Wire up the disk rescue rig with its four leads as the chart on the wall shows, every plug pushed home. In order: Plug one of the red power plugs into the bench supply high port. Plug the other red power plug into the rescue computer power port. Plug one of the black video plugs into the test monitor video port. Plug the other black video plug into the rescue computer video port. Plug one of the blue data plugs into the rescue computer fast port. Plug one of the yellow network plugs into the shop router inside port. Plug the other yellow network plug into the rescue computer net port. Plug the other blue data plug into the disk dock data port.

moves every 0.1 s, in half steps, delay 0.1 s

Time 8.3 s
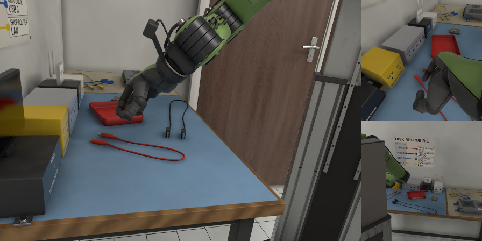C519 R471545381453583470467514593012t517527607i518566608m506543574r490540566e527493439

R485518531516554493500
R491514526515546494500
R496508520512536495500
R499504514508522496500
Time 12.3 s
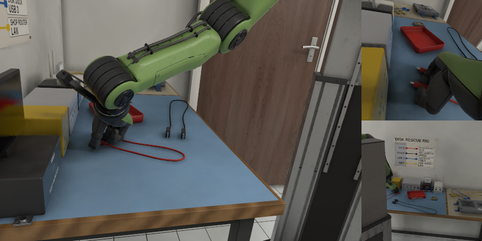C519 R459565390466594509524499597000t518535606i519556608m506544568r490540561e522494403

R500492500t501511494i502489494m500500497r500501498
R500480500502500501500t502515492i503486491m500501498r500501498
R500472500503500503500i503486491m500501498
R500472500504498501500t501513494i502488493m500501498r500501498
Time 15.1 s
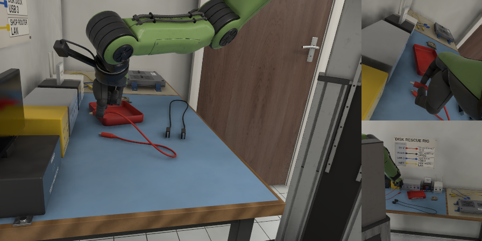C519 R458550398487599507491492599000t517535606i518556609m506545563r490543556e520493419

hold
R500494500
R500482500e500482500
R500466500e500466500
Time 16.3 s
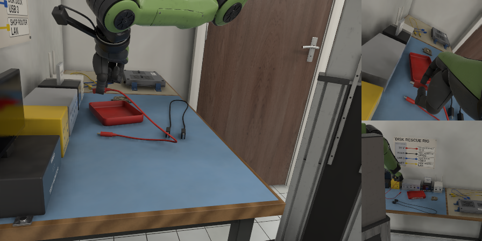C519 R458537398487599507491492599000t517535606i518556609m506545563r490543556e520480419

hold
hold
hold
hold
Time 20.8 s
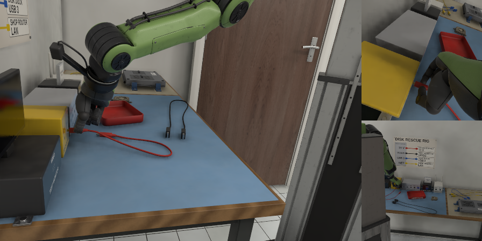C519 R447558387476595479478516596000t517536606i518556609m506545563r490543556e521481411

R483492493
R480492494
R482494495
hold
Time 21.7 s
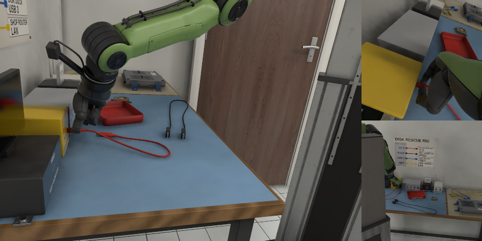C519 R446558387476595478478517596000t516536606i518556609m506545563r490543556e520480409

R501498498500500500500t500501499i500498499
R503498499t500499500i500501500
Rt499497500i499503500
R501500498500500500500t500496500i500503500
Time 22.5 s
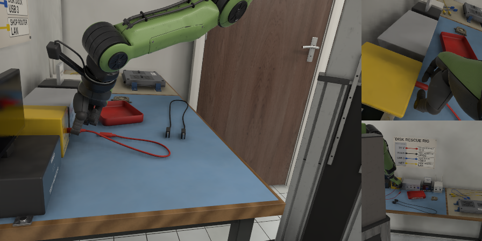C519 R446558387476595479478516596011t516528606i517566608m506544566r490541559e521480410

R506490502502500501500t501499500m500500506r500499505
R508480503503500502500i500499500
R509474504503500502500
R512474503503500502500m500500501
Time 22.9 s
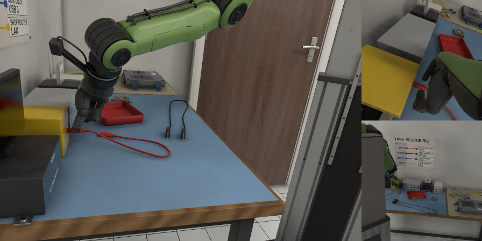C519 R448555387475595480478514597013t517528606i517567607m506544573r490540565e522481413

R519466503505500503500
R528456509507502504500
R550448526510516507500
R566446542512528508500
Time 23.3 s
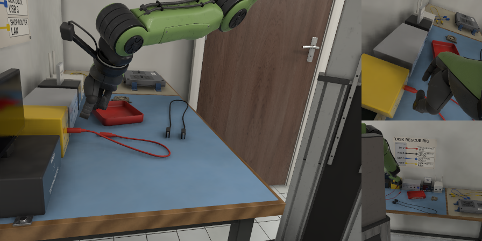C519 R452547389472595485480509597012t517527606i517566608m506544574r490540566e523483420

R559454542509530511500
R538466533506526513500
R518484519502516508500
hold
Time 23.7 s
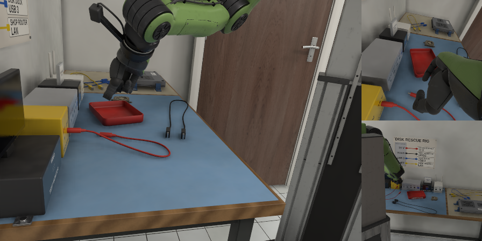C519 R463538397462592497499503600012t517527606i517566608m506544574r490540566e527484430

hold
hold
R500498500 B500500501
B500500508
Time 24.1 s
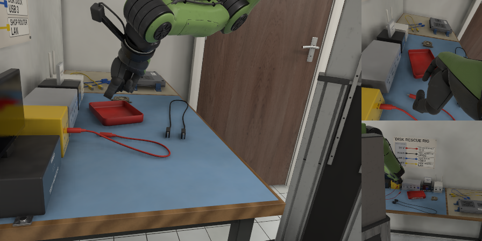C519 R463538398462592497499503600012t517527606i517566608m506544574r490540566e527484430

B500500518
B500500522
R501500498 B500500515
hold
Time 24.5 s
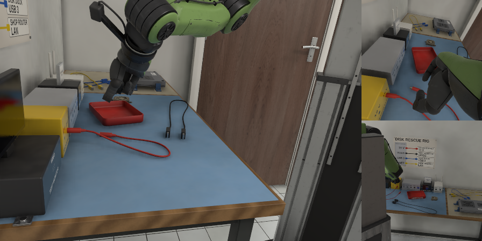C519 R464538390462592495494503600012t517527606i517566608m506544574r490540566e526484425

hold
hold
hold
hold
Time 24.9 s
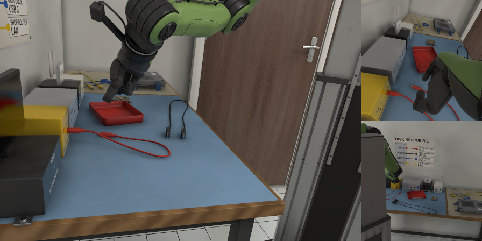C519 R464538390462592495494503600012t517527606i517566608m506544574r490540566e526484425

hold
R500508500e500508500
R500524500e500524500
R500542500e501538498
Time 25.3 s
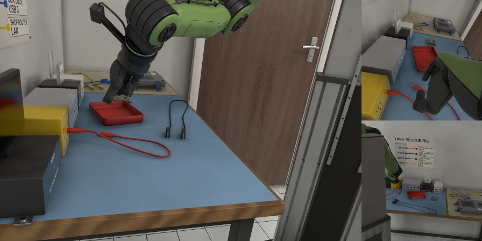C519 R464539390462592495494503600012t517527606i517566608m506544574r490540566e526484425

R501550498e501544498
R501550498e501546498
R501542498e500544500
R500528500e496538502
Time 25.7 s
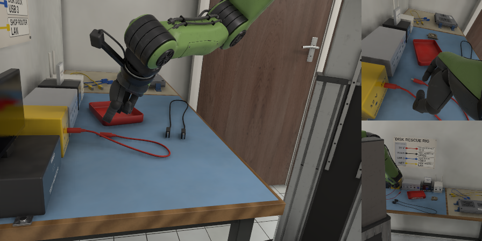C519 R464550390462592495495503600012t517527606i517566608m506544574r490540566e526493425

Re499520502
hold
hold
hold
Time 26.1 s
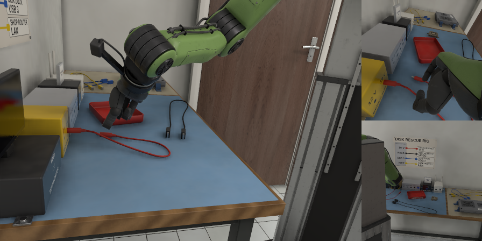C519 R464552390462592495494503600012t517527606i517566608m506544574r490540566e526498425

hold
R507502508499506504500
R514502518497514510500
R521500525498520513500
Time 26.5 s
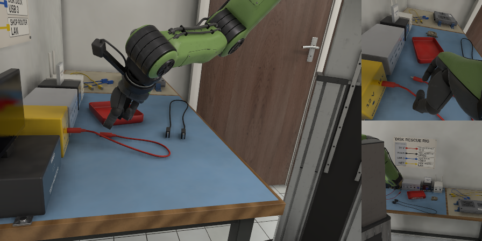C519 R465552391459591496499504600012t517527606i517566608m506544574r490540566e527498427

R525498531499524514500
R524494525502522511500
R518494516504516505500
R510496507
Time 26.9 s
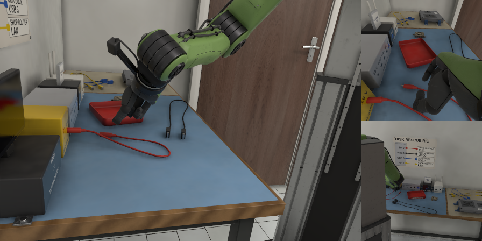C519 R469551397452588502512504599012t517527606i517566608m506544574r490540566e528498430

R503498502503504500500
hold
hold
hold
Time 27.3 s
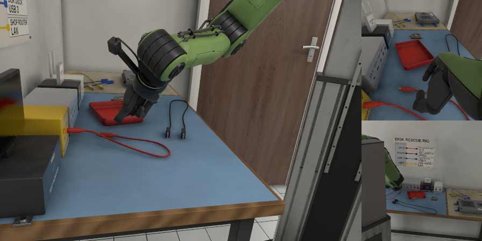C519 R470551397452588505515503599012t517527606i517566608m506544574r490540566e528499429

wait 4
R482518507503488492500
R464538515505476486500
R456546519507472483500
R459544519507472483500
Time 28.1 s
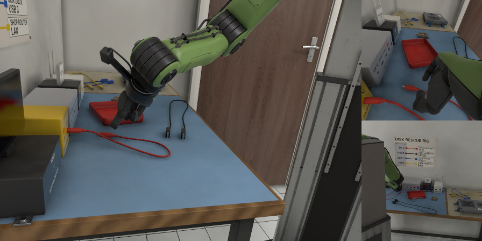C519 R464558400459591502502499600012t517527606i517566608m506544574r490540566e527498429

R472536511503482490500
R488530503498494496500
R498524499
R498516499498500499500
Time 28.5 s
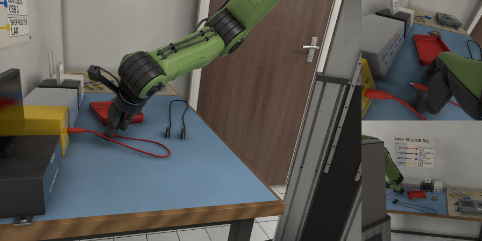C519 R460564401464593499494498600012t517527606i517566608m506544574r490540566e526498428

R498508499
hold
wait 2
Rt500505500i500495500
hold
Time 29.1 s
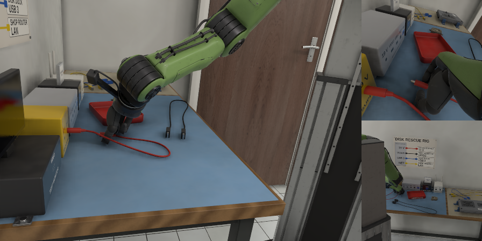C519 R460566401465594499494499600012t517527606i517566608m506544574r490540566e526498427

Ri501495500
Ri501495500
Rt500501500i501495500
Rt500501500i500495500
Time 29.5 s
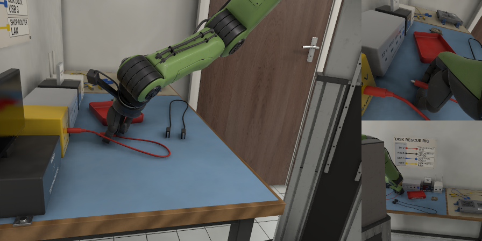C519 R460566401465594499494499600004t517533606i518560608m506544574r490540566e527498427

Rt500503500i500495500
Rt500504500i500501500
Rt500500499i500498499
Rt501502498i501496497m500500499r500500499
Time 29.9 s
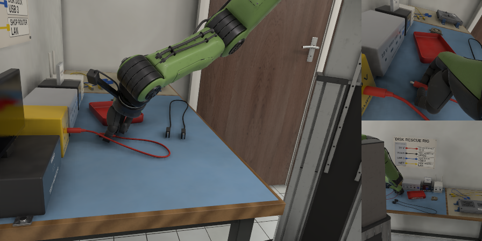C519 R460565401465594499494499600001t517534607i518557609m506544574r490540566e527498427

Rt501504497i501493496m500500497r500500497
hold
Rt500506498i501494498m500500497r500500497
Rm500500497r500500497
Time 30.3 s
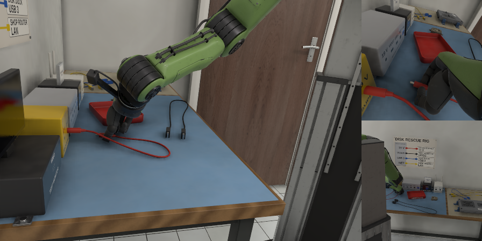C519 R460566401465594499494499600000t518534605i519556607m506544571r490540563e527498427

Rm500500497
Ri501494497m500500497r500500497
hold
R500496500t501510495i502490494m500500497r500501498
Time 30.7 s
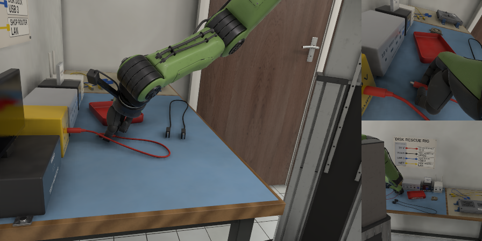C519 R460565401465594499494499600000t517534606i519556608m506544568r490540560e527498427

R500484500502500501500t502515492i503486491m500500497r500501498
R500476500503500502500
R500472500502498504500t502516492i503485491m500501498r500501498
R501466496504498501500
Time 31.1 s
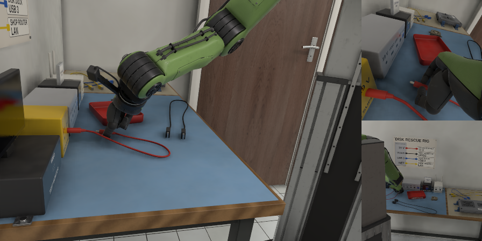C519 R460562401464593500494498600000t518535606i519556608m507544564r490541557e526497428

R500456487508496496500i503485490r500501499
R506456472510490487500
R515464456511482476500
R522478447508476469500
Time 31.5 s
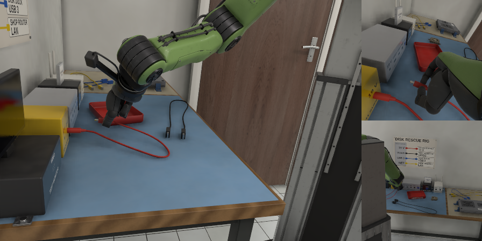C519 R461555398467594503490494599000t518535606i519556608m507545563r490542556e524496427

R522486439505472469500
R517492443502472474500
R512492454499476482500
R507496470498484489500
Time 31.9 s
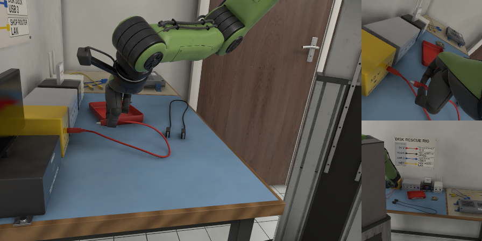C519 R465551387488599502470494595000t518535606i519556608m507545563r490542556e524497420

R504498485
hold
R500500500
hold
B501500496
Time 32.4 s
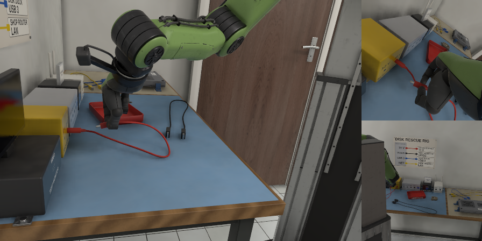C519 R466551383492600501463497593000t518535606i519556608m507545563r490542556e524497418

B505500482
B510500463
R499502502 B513499448
B514499443
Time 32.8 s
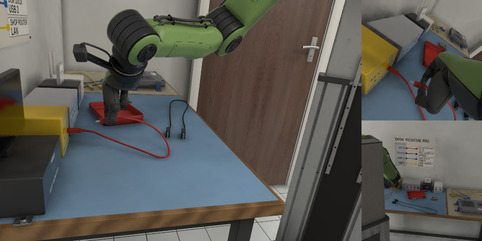C519 R464550391492600501469496595000t518535606i519556608m507545563r490542556e523497421

R499500502 B513499449
B510500464
B505500483
hold
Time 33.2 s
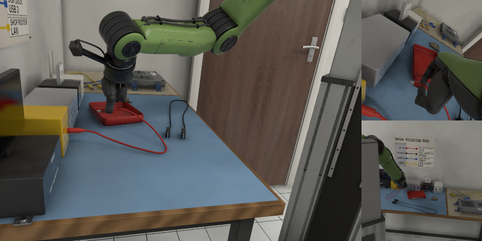C519 R460551408493600502482496598000t518535606i519555608m507545563r490542556e523497431

R503498499
hold
hold
hold
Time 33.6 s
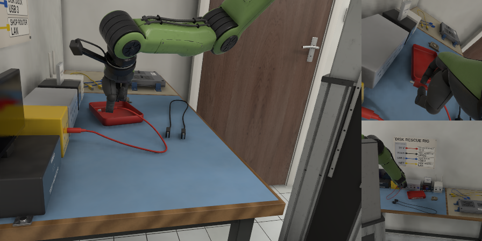C519 R460550408493600502482496598000t518535606i519555608m507545563r490542556e523497431

R500496500
R500484500e500484500
R500466500e500466500
R500452500e500454500
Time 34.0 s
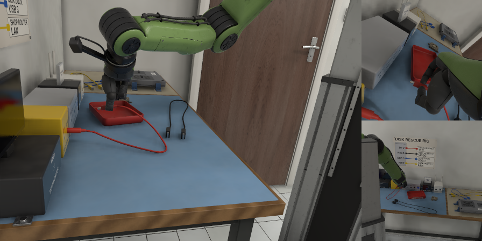C519 R460548408493600502482496598000t518535606i519555608m507545563r490542556e523496431

R502448501e499454502
R502452501e499454502
R500462500e501458498
R500480500e501474498
